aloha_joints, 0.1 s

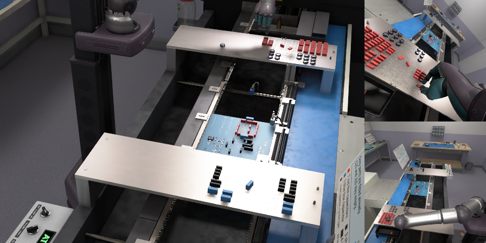R joints -49 65 -52 52 9 88 104, 625 178 285, 0 -3 -100, 0 -100 3, 0, tips 16 38 123, 16 56 124, 6 43 74, -10 40 65, -22 39 59. Torso joints 745. Base. Camera 823 -1840 1196, -22 79 -57, 96 27 1
[-0.853, 1.132, -0.915, 0.912, 0.154, 1.532, 1.813, 0.00, 0.016, 0.038, 0.123, 0.016, 0.056, 0.124, 0.006, 0.043, 0.074, -0.010, 0.040, 0.065, -0.022, 0.039, 0.059, 0.745, 0.000, 0.000, 0.000]

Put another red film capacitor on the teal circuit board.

[-0.858, 1.137, -0.912, 0.934, 0.157, 1.509, 1.818, 0.01, 0.015, 0.035, 0.124, 0.016, 0.059, 0.125, 0.006, 0.043, 0.074, -0.010, 0.040, 0.067, -0.021, 0.039, 0.060, 0.745, 0.000, 0.000, 0.000]
